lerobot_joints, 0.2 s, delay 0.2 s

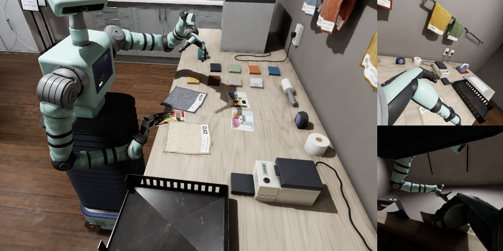R joints -9 14 -35 98 -32 61 8, 307 6 901, 59 81 1, 0 -1 100, 0, tips 12 31 105, 17 41 105, 3 42 107. L joints 61 49 -21 111 111 -72 97, 469 42 1217, -30 -88 -37, -95 26 16, 81, tips 13 10 103, 18 -89 104, 3 -89 105. Torso joints 265. Camera 552 -871 1614, -8 76 -65, 99 11 1
{"right_j1.pos": -8.7, "right_j2.pos": 14.0, "right_j3.pos": -35.4, "right_j4.pos": 98.4, "right_j5.pos": -32.5, "right_j6.pos": 60.9, "right_j7.pos": 8.3, "right_grip.pos": 0, "right_thumb_x.pos": 12.4, "right_thumb_y.pos": 31.2, "right_thumb_z.pos": 105.4, "right_index_x.pos": 17.4, "right_index_y.pos": 40.8, "right_index_z.pos": 105.1, "right_middle_x.pos": 3.1, "right_middle_y.pos": 41.6, "right_middle_z.pos": 107.0, "left_j1.pos": 61.3, "left_j2.pos": 49.1, "left_j3.pos": -20.7, "left_j4.pos": 110.6, "left_j5.pos": 111.1, "left_j6.pos": -72.4, "left_j7.pos": 97.5, "left_grip.pos": 100, "left_thumb_x.pos": 12.7, "left_thumb_y.pos": 10.2, "left_thumb_z.pos": 103.3, "left_index_x.pos": 17.8, "left_index_y.pos": -89.0, "left_index_z.pos": 104.3, "left_middle_x.pos": 3.4, "left_middle_y.pos": -89.5, "left_middle_z.pos": 105.3, "t1.pos": 265.2}

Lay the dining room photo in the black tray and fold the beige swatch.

{"right_j1.pos": -9.8, "right_j2.pos": 15.5, "right_j3.pos": -36.7, "right_j4.pos": 99.6, "right_j5.pos": -33.0, "right_j6.pos": 61.7, "right_j7.pos": 8.5, "right_grip.pos": 0, "right_thumb_x.pos": 13.6, "right_thumb_y.pos": 41.9, "right_thumb_z.pos": 102.0, "right_index_x.pos": 16.8, "right_index_y.pos": 35.1, "right_index_z.pos": 103.3, "right_middle_x.pos": 3.4, "right_middle_y.pos": 35.9, "right_middle_z.pos": 104.2, "left_j1.pos": 61.4, "left_j2.pos": 49.2, "left_j3.pos": -20.6, "left_j4.pos": 110.7, "left_j5.pos": 111.1, "left_j6.pos": -72.4, "left_j7.pos": 97.5, "left_grip.pos": 100, "left_thumb_x.pos": 12.7, "left_thumb_y.pos": 10.2, "left_thumb_z.pos": 103.3, "left_index_x.pos": 17.8, "left_index_y.pos": -89.0, "left_index_z.pos": 104.3, "left_middle_x.pos": 3.4, "left_middle_y.pos": -89.4, "left_middle_z.pos": 105.3, "t1.pos": 265.1}
